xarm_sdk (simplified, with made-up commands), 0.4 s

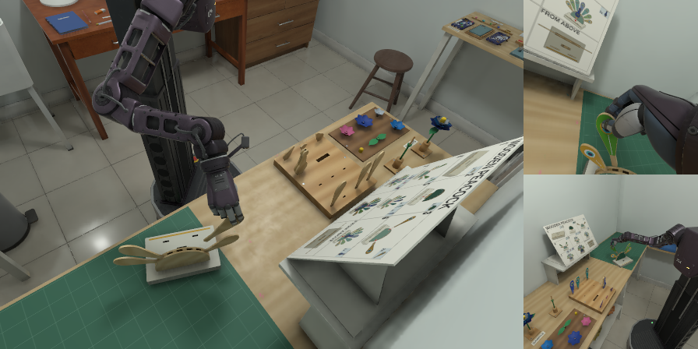R 311 -603 186, 25 -15 -96, 33 -92 23, 0, tips 13 34 103, 19 45 105, 5 44 105, -9 36 47, -18 35 43. Base. Camera 370 -958 791, -2 63 -78, 99 13 8
arm.set_servo_cartesian([310.8, -602.7, 186.2, 166.2, -10.4, 22.1])
arm.set_gripper_position(0)
arm.move_thumb(13.0, 34.5, 103.4)
arm.move_index(19.2, 44.9, 104.9)
arm.move_middle(4.9, 43.8, 105.0)
arm.move_ring(-8.9, 35.7, 46.9)
arm.move_little(-18.4, 35.0, 43.1)
base.move(0.0, 0.0, 0.0)

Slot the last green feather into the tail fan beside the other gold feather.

arm.set_servo_cartesian([296.3, -608.4, 168.0, 166.0, -10.3, 22.0])
arm.set_gripper_position(4)
arm.move_thumb(17.3, 70.5, 78.4)
arm.move_index(15.0, 23.6, 92.8)
arm.move_middle(3.3, 22.6, 90.2)
arm.move_ring(-9.1, 36.0, 46.5)
arm.move_little(-17.9, 34.5, 43.4)
